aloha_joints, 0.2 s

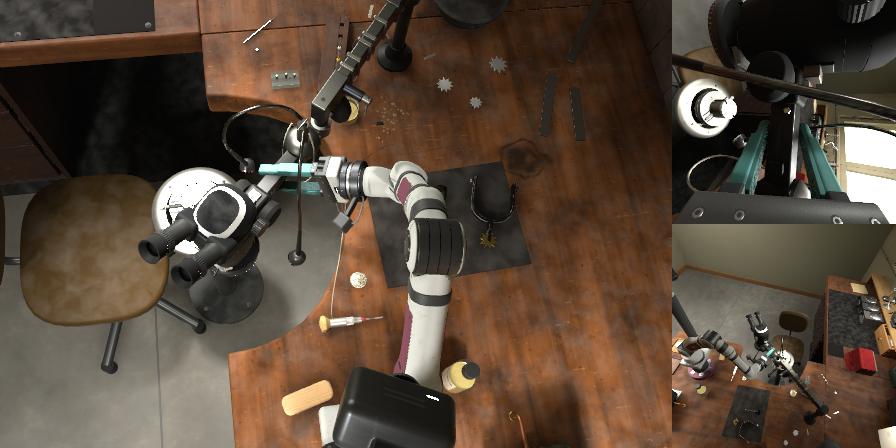R joints 9 40 107 -72 -80 159, 457 154 1096, 29 89 -36, 28 29 92, 38. Camera -22 175 2221, 32 -10 -94, -13 -99 6
[0.156, 0.690, 1.874, -1.261, -1.391, 2.770, 0.47]

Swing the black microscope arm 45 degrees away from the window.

[0.146, 0.687, 1.871, -1.277, -1.376, 2.759, 0.35]
